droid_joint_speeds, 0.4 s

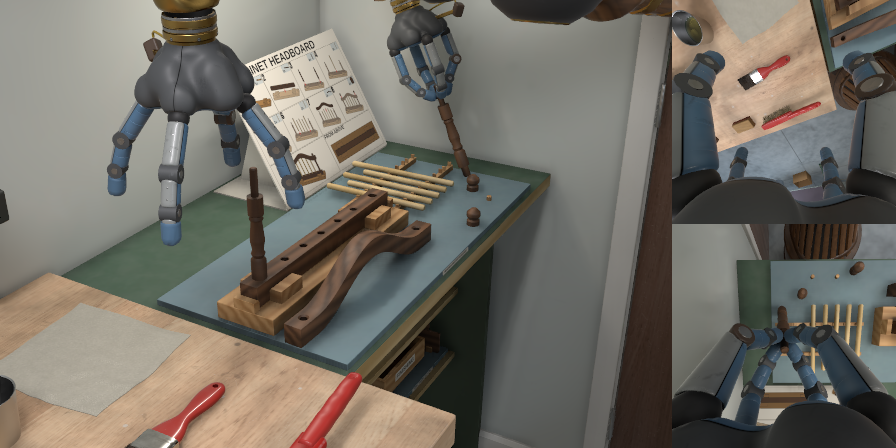R joints -14 83 97 90 77 96 79, 550 -517 195, -39 14 -91, 85 44 -30, 12, tips 0 -16 178, 15 0 178, 0 16 177, -15 0 178. L joints 54 102 -95 88 -78 85 -57, 746 382 350, 0 0 -100, 0 -100 0, 195, tips 0 110 179, 110 0 179, 0 -110 179, -110 0 179. Torso joints 454. Base. Camera 399 1294 777, 18 -88 -44, -98 -20 -1

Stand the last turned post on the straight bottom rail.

[-0.03, 0.05, -0.03, 0.05, -0.03, 0.03, -0.02, 1.00, 0.000, 0.046, -0.030, -0.065, 0.003, -0.047, 0.000, -0.068, -0.045, 0.070, 0.000, -0.047, 0.00, 0.00, 0.00, 0.00, 0.00, 0.00, 0.00, 0.00, 0.000, 0.000, 0.000, 0.000, 0.000, 0.000, 0.000, 0.000, 0.000, 0.000, 0.000, 0.000, 0.000, 0.000, 0.000, 0.000]
